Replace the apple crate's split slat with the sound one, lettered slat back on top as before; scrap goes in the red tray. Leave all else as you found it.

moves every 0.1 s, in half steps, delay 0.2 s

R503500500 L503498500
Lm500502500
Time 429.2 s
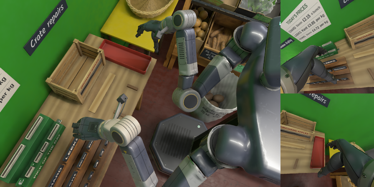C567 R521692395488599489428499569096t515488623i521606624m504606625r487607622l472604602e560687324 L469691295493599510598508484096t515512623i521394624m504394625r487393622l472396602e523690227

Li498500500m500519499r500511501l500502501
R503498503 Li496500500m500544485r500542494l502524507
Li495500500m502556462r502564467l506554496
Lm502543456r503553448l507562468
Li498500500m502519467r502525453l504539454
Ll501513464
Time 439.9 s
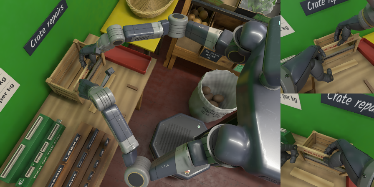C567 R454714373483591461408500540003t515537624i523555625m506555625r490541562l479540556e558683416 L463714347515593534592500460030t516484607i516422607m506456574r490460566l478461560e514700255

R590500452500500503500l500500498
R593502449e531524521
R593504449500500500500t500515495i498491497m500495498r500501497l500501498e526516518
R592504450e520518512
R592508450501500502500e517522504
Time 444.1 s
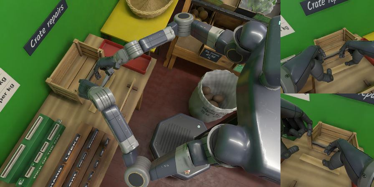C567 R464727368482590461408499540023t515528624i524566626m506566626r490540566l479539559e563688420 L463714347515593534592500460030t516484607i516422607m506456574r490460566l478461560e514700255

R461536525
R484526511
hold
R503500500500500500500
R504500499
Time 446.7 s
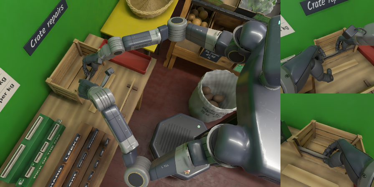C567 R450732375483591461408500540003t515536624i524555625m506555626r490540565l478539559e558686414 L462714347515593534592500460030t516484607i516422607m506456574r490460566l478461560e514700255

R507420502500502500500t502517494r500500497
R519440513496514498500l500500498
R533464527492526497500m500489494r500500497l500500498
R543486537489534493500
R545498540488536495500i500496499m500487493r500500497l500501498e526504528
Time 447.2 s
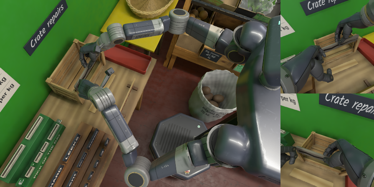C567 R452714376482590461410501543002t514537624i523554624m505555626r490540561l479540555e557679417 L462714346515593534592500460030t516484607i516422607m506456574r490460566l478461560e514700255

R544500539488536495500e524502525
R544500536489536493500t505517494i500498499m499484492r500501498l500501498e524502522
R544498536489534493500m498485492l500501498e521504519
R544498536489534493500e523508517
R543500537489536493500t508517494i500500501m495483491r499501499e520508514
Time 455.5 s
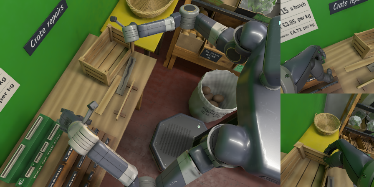C567 R496729433469593518550500587002t515539624i524556626m507556625r490541557l479541552e570684428 L452702309515593534592500460030t516484607i516422607m506456574r490460566l478461560e519696237

R461498470501496502500t503523490i497486494r499502499e468488475
R461498470500494503500
R464498470
R465498472498496501500
R464498470
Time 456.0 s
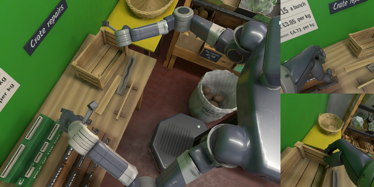C567 R486729427469593517547500588002t515539624i525556626m507556625r490543556l478542551e562682421 L452702309515593534592500460030t516484607i516422607m506456574r490460566l478461560e519696237

R463498469500494500500
R469498474
hold
hold
hold
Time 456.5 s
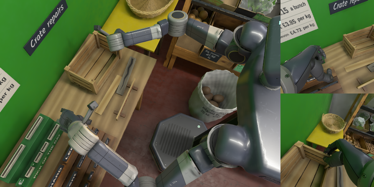C567 R479729421469594517545499589002t516539624i525556626m506556625r490543556l478542551e556681414 L452702309515593534592500460030t516484607i516422607m506456574r490460566l478461560e519696237

hold
R487498488498498501500
R471498478498496501500
R461498470 L502498499
R460498469500494500500
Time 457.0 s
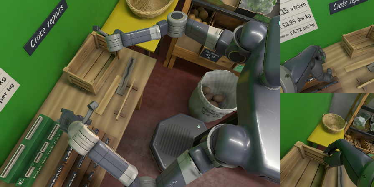C567 R476729419468593516544500590002t516539624i525556626m506556625r490543556l478542551e554681411 L452702309515593534592500460030t516484607i516422607m506456574r490460566l478461560e519696237

R460498469
R461498470500494503500
R462498472500494503500
R462498472500494500500
R461498470500494500500
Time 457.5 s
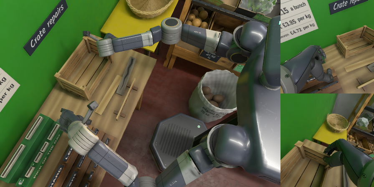C567 R466729413468593515540500591002t516539624i525556626m506556625r490543556l478542551e547679399 L452702309515593534592500460030t516484607i516422607m506456574r490460566l478461560e519696237

R465498472500494503500t502518493i497489495m499491496
R479498479t501506498i499496499m500497499
R494498490t500499500i500501500m500501500
Rt500498500i500502500m500502500
Rt500497500i500503500m500503500
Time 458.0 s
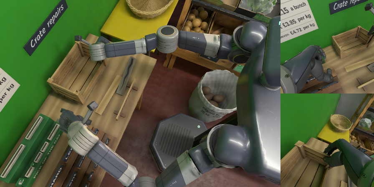C567 R458729407467593514537500593004t516538624i525558626m507557626r490543556l478542551e542676388 L452702309515593534592500460030t516484607i516422607m506456574r490460566l478461560e519696237

Rt500496500i500503500m500504500
Rt500495500i499504499m500504499r500498504l500499502
Ri499502499r500499503l501498505
Rm500501500r500498507l500499504
Rr500500504
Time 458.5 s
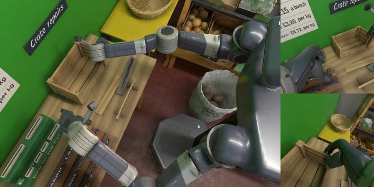C567 R458729407466593513537500593015t516533624i524563625m507563625r490542558l478541553e542676388 L452702309515593534592500460030t516484607i516422607m506456574r490460566l478461560e519696237

Rr500499503l500500502
Rr500500502
Rr500500502
Rr500500502l500500502
Rr500500502
hold
Rr500499501l501500501
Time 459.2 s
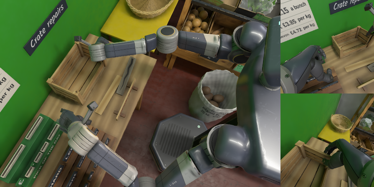C567 R458729407466593514537500593016t516532624i524563625m507563625r490541565l478540558e542676388 L452702309515593534592500460030t516484607i516422607m506456574r490460566l478461560e519696237

R505498503r500499501
Rl501499501
Rt499499500
hold
R506498500
hold
R506484500t500496500i500504500m500504500 L510500497
R504458502 L522500489499500498500
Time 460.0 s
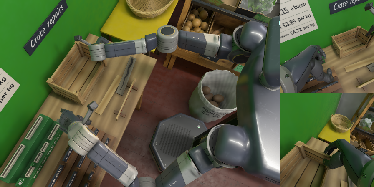C567 R458729407466593514537500593016t515531624i524563625m507563625r490540566l479539560e543676388 L452702309515593534592500460030t516484607i516422607m506456574r490460566l478461560e519696237

R511436504500498500500e500468521 L536502477
R525428502499494498500 L548502470499500496500
R543444508499488498500 L551502470498500494500
R557474512497480500500 L544500475
R566498512497478500500 L538502480497500497500
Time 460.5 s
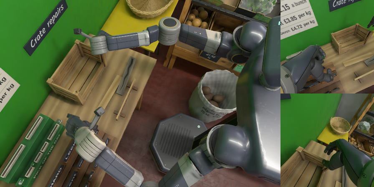C567 R463714408466593512533500595024t515527624i524567625m507567625r490540566l479539560e546671400 L461703302517593533592497460030t516484607i516422607m506456574r490460566l478461560e525700232

R573506511497476500500e559520587 L540502476496500495500e520504480
R587506512497470500500e577518592 L548504470496500495500e527506477
R601506513497464500500e593522594 L555504463498500494500e533512477
R608506513496462498500e600522583 L560502462498500494500
R608508513496464498500e609524572 L560502462495500494500
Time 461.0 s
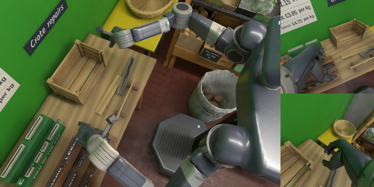C567 R484715411464593501507502600024t515527624i524567625m507567625r490540566l479539560e565676426 L473704294521593531592493461030t516484607i516422607m506456574r490460566l478461560e533703227

R604506514496464498500e616520561 L558504463496502493500
R604506514496462498500e621514549 L555506463498502494500
R604508514496462498500e633516539 L557506462498500494500
R604508514496464498500e641514526 L557506462495500494500e541510480
R604506514497464500500e649510512 L555510463495500494500e549498471
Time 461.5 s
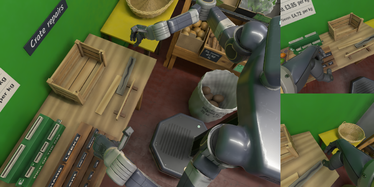C567 R513717414468594486472505596024t515527624i524567625m507567625r490540566l479539560e599682442 L489706284526592528591487461030t516484607i516422607m506456574r490460566l478461560e544708222

R604506514497464500500e658510494 L553520463496500493500e554504477
R602508515496464498500e662506474 L547532465496500493500e554520493
R600512515497464497500e661504454 L539544472496500493500e551530504
R595524513497464500500e651502436 L529556478496500493500e549534514
R580530510497468500500 L518554484e541532517
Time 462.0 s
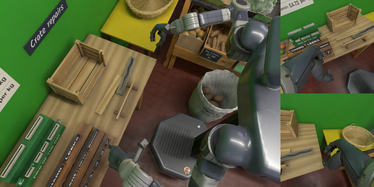C567 R541719417476593473441508581024t515527624i524567625m507567625r490540566l479539560e642684438 L503713274531592525590480462030t516484607i516422607m506456574r490460566l478461560e559712218

R552526505500476500500 L509540489497500497500
R531524502500484500500 L503526495
R521524500499488498500e531480484 L500522497499500498500
R521524500499488498500e521402509 L503522497499500498500
R525524502499488498500e509368516 L503520497
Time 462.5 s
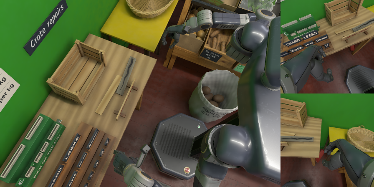C567 R554727418482593467426509566024t515527624i524567625m507567625r490540566l479539560e662682426 L505724272534591524590476462030t516484607i516422607m506456574r490460566l478461560e566718222

R530530504500488500500e504402505 L503524495499500498500
R534554500498482501500e498434501 L505536493497500497500e518520521
R539576496497474500500e479438513 L506548495e522528531
R533572498497476500500e463444524 L505544496499500498500e521522524
R524552500500484500500e458458525 L505530496497500497500e513512515
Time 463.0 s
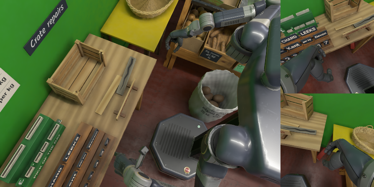C567 R563740418488592463416510553024t515527624i524567625m507567625r490540566l479539560e662657429 L506733271536591523589474463030t516484607i516422607m506456574r490460566l478461560e571723227

R514526501500492500500 L502514496499500498500
R504508499
R502500499
hold
hold
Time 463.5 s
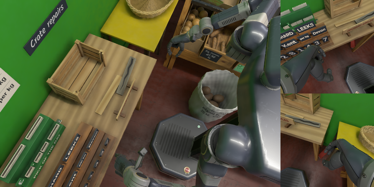C567 R566747418491592462412511546024t515527624i524567625m507567625r490540566l479539560e656651432 L506737270537590522589473463030t516484607i516422607m506456574r490460566l478461560e573724229

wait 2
R500498497 L502500499
R499498496
L502500499
hold
R500500500
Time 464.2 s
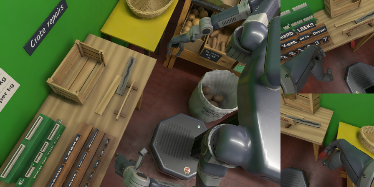C567 R565747418491592462412511546024t515527624i524567625m507567625r490540566l479539560e656651432 L506737270537590522589473463030t516484607i516422607m506456574r490460566l478461560e573724229

hold
R502500499 L502500499
R502504499 L502504499
R502510499e502514499 L502512499e499512498
R503518500e502520499 L502518499e497520497
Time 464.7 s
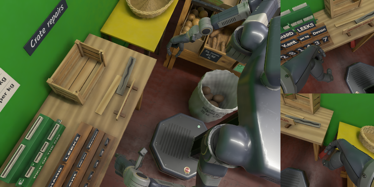C567 R565747418491592462412511546024t515527624i524567625m507567625r490540566l479539560e656652432 L506737270537590522589473463030t516484607i516422607m506456574r490460566l478461560e573725229

R502524499e502524499 L502524499e497526497
R502528499e500530500 L502528499e499530498
R502536499e500536500 L502536499e500536500
R502540499e500542500 L502542499e501540502
R502546499e501548502 L502548499e504544505
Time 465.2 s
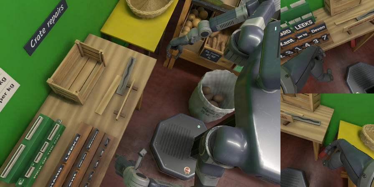C567 R565754418491592462412511546024t515527624i524567625m507567625r490540566l479539560e656660432 L506744270537590522589473463030t516484607i516422607m506456574r490460566l478461560e573732229

R502550499e503552500 L502550499e505546506
R502546499e503548500 L502546499e503544503
R502542499e502544499 L502542499e501542502
R502540499e500540500 L502540499e500540500
R502538499e500540500 L502540499e500540500
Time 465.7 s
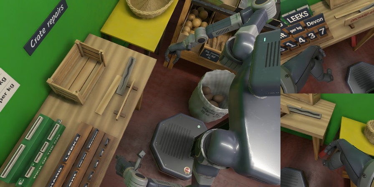C567 R565767418491592462412511546024t515527624i524567625m507567625r490540566l479539560e656674433 L506757270537590522589473463030t516484607i516422607m506456574r490460566l478461560e574744230

R502536499e500536500 L502536499e499540498
R502538499e500538500 L502536499e499540498
R502540499e500542500 L503540500e500540500
R502538499e502540499 L503540500e500540500
R502540499e502540499 L502540499e500542500
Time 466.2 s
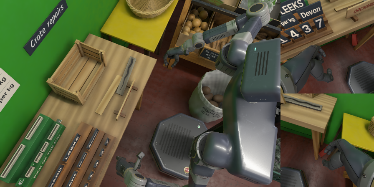C567 R565778418491592462412511546024t515527624i524567625m507567625r490540566l479539560e656685433 L506768270537590522589473463030t516484607i516422607m506456574r490460566l478461560e574755230

R502540499e500540500 L502540499e499542498
R502542499e500542500 L502542499e500542500
R502540499e500540500 L502540499e500540500
R502538499e500540500 L502538499e500540500
R502538499e500538500 L502538499e499540498
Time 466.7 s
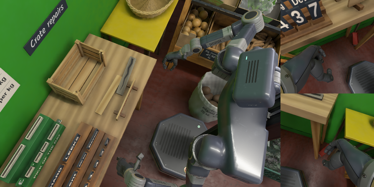C567 R565790418491592462412511546024t515527624i524567625m507567625r490540566l479539560e656696433 L506780270537590522589473463030t516484607i516422607m506456574r490460566l478461560e574767230

R502540499e500542500 L502542499e500542500
R500540500e500542500 L502542499e500542500
R501540502e500540500 L502540499e499542498
R503542500e500542500 L502540499e499542498
R502544499e502546499 L502544499e501544502
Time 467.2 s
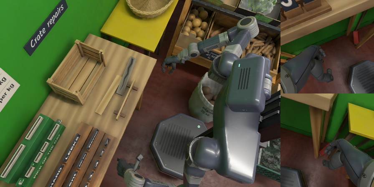C567 R565801418491592462412511546024t515527624i524567625m507567625r490540566l479539560e656707432 L506791270537590522589473463030t516484607i516422607m506456574r490460566l478461560e574778230

R502542499e500544500 L502542499e500542500
R502540499e500542500 L500542500e500542500
R502538499e500540500 L500540500e499540498
R502540499e500542500 L502540499e500542500
R500542500e500542500 L502540499e500542500
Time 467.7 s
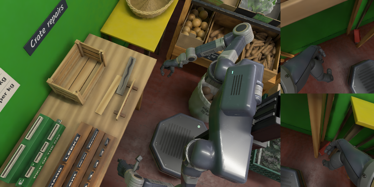C567 R565813418491592462412511546024t515527624i524567625m507567625r490540566l479539560e656719432 L506803270537590522589473463030t516484607i516422607m506456574r490460566l478461560e574790230

R500542500e500542500 L503542500e501542502
R502540499e500540500 L503540500e500542500
R502542499e500542500 L502542499e500542500
R502540499e500542500 L500540500e499542498
R502540499e500540500 L500540500e499542498
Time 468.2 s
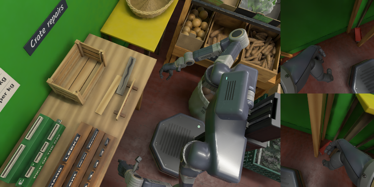C567 R565824418491592462412511546024t515527624i524567625m507567625r490540566l479539560e656731433 L506814270537590522589473463030t516484607i516422607m506456574r490460566l478461560e574802230

R500540500e500542500 L502542499e500542500
R500542500e500544500 L502542499e501542502
R502540499e500542500 L502540499e500540500
R502538499e502538499 L502538499e500540500
R502538499e502538499 L502538499e499540498
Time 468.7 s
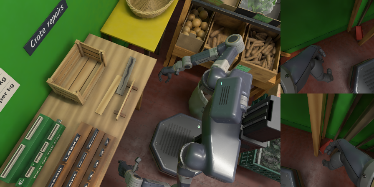C567 R565836418491592462412511546024t515527624i524567625m507567625r490540566l479539560e656742433 L506826270537590522589473463030t516484607i516422607m506456574r490460566l478461560e574813230

R500534500e500534500 L500536500e496540498
R500528500e499528498 L500530500e493536495
R502522499e499522498 L502522499e495528494
R502516499e500516500 L502516499e497518497
R501510502e500510500 L500510500e500510500
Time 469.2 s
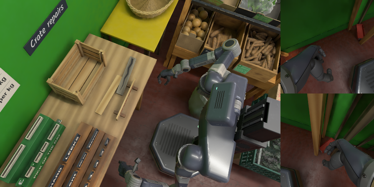C567 R565845418491592462412511546024t515527624i524567625m507567625r490540566l479539560e656751432 L506836270537590522589473463030t516484607i516422607m506456574r490460566l478461560e573823229

Re498504501
hold
hold
hold
hold
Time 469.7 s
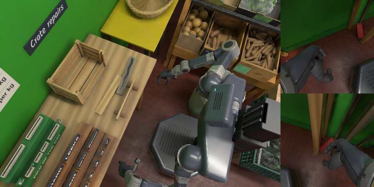C567 R565847418491592462412511546024t515527624i524567625m507567625r490540566l479539560e656752432 L506837270537590522589473463030t516484607i516422607m506456574r490460566l478461560e573824229

R502506499e502508499 L502506499e500508500
R502518499e502520499 L502518499e500518500
R500528500e500530500 L502528499e500530500
R500538500e500538500 L502538499e500538500
R502546499e500548500 L500548500e503544503
R502552499e503554500 L500552500e505546506
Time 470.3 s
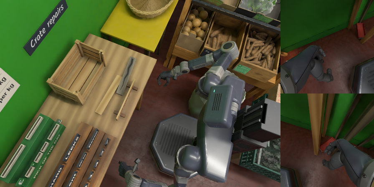C567 R565852418491592462412511546024t515527624i524567625m507567625r490540566l479539560e656758432 L506842270537590522589473463030t516484607i516422607m506456574r490460566l478461560e573830229

R500546500e503550500 L502546499e504544505
R500540500e500542500 L502540499e501542502
R502538499e500540500 L502540499e500540500
R502540499e500542500 L500542500e500540500
R502538499e500540500 L500538500e499540498
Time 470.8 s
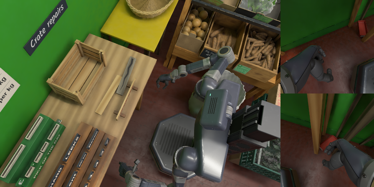C567 R565865418491592462412511546024t515527624i524567625m507567625r490540566l479539560e656771432 L506855270537590522589473463030t516484607i516422607m506456574r490460566l478461560e574842230

R500540500e500540500 L503538500e500540500
R500540500e500542500 L502540499e501542502
R502540499e500542500 L500542500e500542500
R502540499e500540500 L500540500e499540498
R500538500e500538500 L502538499e499540498
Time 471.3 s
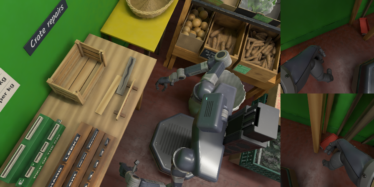C567 R565876418491592462412511546024t515527624i524567625m507567625r490540566l479539560e656782432 L506866270537590522589473463030t516484607i516422607m506456574r490460566l478461560e574853230

R500538500e500540500 L502538499e500540500
R502538499e500540500 L500540500e500540500
R502538499e500538500 L500538500e500540500
R500540500e500540500 L502538499e500540500
R500536500e500536500 L502534499e497538497
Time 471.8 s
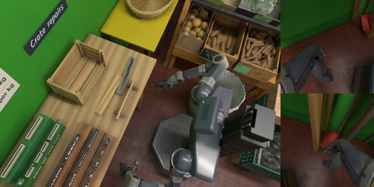C567 R565887418491592462412511546024t515527624i524567625m507567625r490540566l479539560e656793432 L506877270537590522589473463030t516484607i516422607m506456574r490460566l478461560e574865230

R500526500e499524498 L500526500e493534492
R500512500e499512498 L500514500e495520494
Re500504500
hold
hold
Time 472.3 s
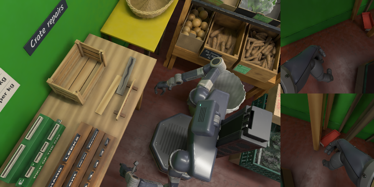C567 R565894418491592462412511546024t515527624i524567625m507567625r490540566l479539560e656799432 L506884270537590522589473463030t516484607i516422607m506456574r490460566l478461560e573871229

hold
hold
R497514505508490501500t500501500m500499500
R491528511517480501500t501509498i499496499m500495498r500500498l500500499
R489536512521474503500t501503500i500499500m500498500r500500499l500500499
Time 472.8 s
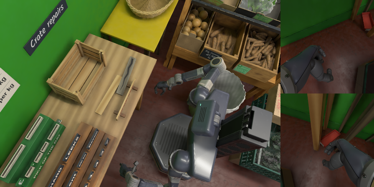C567 R565895418492593464411510544024t515527624i524567625m507567625r490540566l479539560e655800433 L506884270537590522589473463030t516484607i516422607m506456574r490460566l478461560e573871229

R489540515523470502500t501510497i499495499m499495498r500501498l500500498
R486540515525470502500t500498501i500501501m500500501r500500501l500500501
R486540515524470503500t500506499i500497500m500496499r500500499l501500499
R489540515523472502500t499496502i500501501m500501501r500500501l501500501
R489540515524472500500t499495501m500502500r500500501
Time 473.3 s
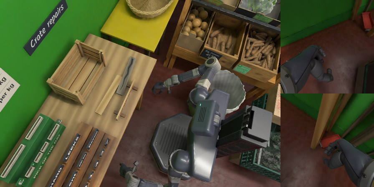C567 R562906423497598483402501519014t516534623i523564625m506562625r490540565l478539559e649807438 L506884270537590522589473463030t516484607i516422607m506456574r490460566l478461560e573871229

R489540515524472503500i500501500m500503501l500500501
R487540516524470503500
R489540515523470502500
R489542515523472502500
R489540515524472503500
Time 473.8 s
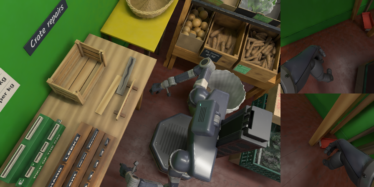C567 R558918428498600504400498491020t514529624i523564625m506564625r490540566l479539559e642815441 L506884270537590522589473463030t516484607i516422607m506456574r490460566l478461560e573871229

R489542515525470502500
R489542515525470502500
R489540515523472502500
R489540515523472502500
R487542516524472503500
